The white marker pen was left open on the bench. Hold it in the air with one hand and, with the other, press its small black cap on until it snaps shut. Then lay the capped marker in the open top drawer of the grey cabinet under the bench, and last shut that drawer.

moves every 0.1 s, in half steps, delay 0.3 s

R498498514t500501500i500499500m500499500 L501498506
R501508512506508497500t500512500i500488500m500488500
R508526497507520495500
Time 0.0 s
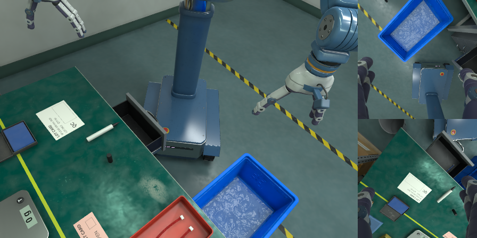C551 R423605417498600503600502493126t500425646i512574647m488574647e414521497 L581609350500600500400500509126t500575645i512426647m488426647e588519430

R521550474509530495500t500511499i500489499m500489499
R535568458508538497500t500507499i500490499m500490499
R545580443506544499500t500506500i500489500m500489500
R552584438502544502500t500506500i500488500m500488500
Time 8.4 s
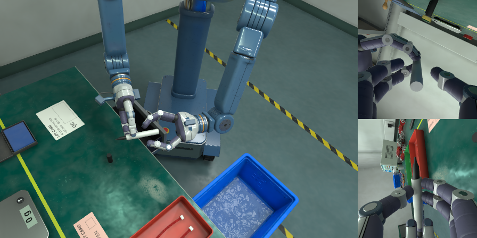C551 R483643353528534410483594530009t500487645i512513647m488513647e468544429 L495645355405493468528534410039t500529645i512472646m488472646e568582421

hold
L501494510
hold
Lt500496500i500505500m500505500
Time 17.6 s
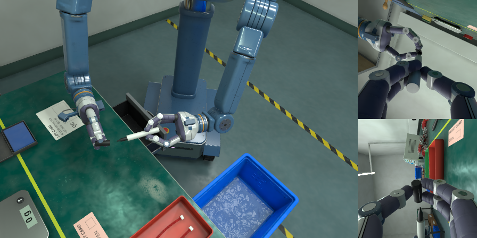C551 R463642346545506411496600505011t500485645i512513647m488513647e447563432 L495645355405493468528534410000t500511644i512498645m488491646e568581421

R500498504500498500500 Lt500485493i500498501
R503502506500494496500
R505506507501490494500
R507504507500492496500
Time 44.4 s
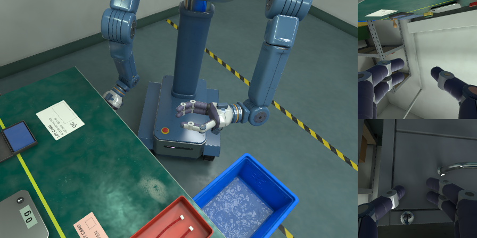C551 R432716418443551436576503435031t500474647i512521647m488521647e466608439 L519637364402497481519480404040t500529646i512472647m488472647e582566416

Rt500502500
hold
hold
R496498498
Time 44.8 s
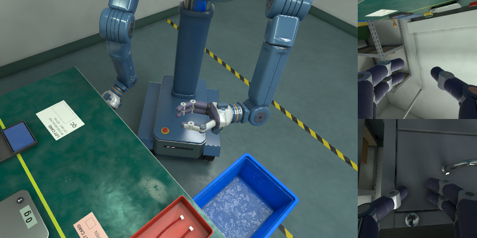C551 R431716418443551436575501434027t500477645i512521647m488521647e465608439 L519637365402497481519480404040t500529646i512472647m488472647e582566416

R495498495
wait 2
R522496499507492509500t500487500i500511500m500511500
R553494508516482518500t500477500i500517500m500517500
R580492536531470530500t500481500
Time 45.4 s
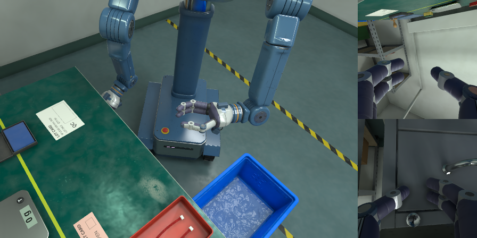C551 R431716418442551436575501433025t500479645i512521647m488521647e465608439 L519637365402497481519480404040t500529646i512472647m488472647e582566416

R590488555538464539500t500491500
R578482558536464538500t500499500
R557478549528470532500
R525486525516484518500t500501500
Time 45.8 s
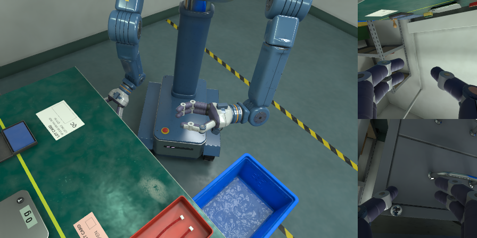C551 R445714424444552435583528451060t500460646i512536647m488536647e476608437 L519638364402497481519480404040t500529646i512472647m488472647e582566416

R507494511
hold
R500498502
hold
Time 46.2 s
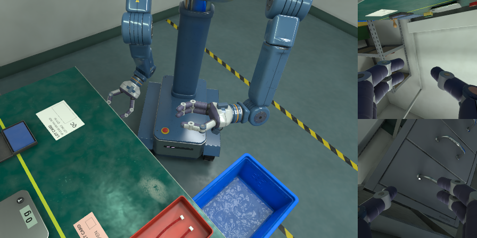C551 R453712430446553435583546469060t500460646i512538647m488538647e482608437 L519637364402497481519480404040t500529646i512472647m488472647e582566416

hold
hold
hold
R500500502
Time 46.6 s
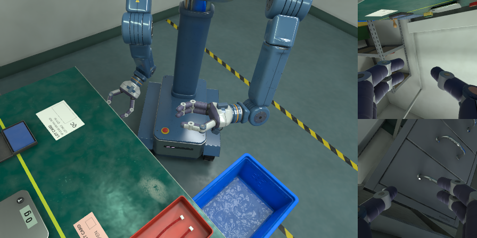C551 R453712430446553435583546468060t500460646i512538647m488538647e482608437 L519637365402497481519480404040t500529646i512472647m488472647e582566416

hold
hold
R500498502
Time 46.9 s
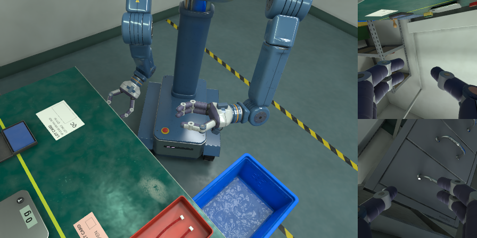C551 R453712430446553435583546468060t500460646i512538647m488538647e482608437 L519637364402497481519480404040t500529646i512472647m488472647e582566416

done
